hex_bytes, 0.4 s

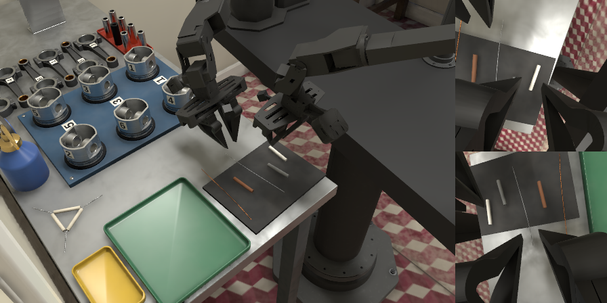R -22 595 599, 26 94 -22, -70 2 -72, 23. L 80 597 600, -13 98 11, 74 2 68, 29. Camera 659, -3 72 69, 100 4 0

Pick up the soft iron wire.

7807E78CA7E47A2830BDD8008008008008008008F7
